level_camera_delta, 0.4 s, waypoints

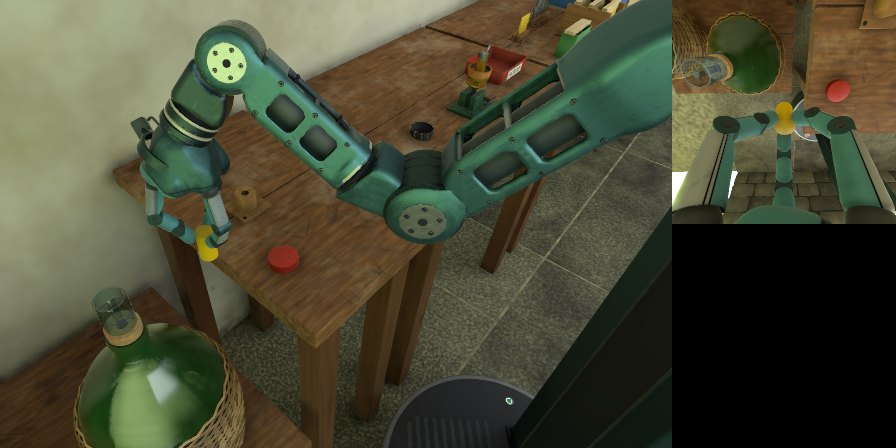R -166 431 435, 1 100 0, 95 -1 31, 20, tips 0 -17 151, 16 9 151, -16 9 152. Base. Camera 593, 2 69 73, 100 -3 0

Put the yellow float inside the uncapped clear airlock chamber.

R380493438500486501485t500507497i491495496m509495495 B500500500
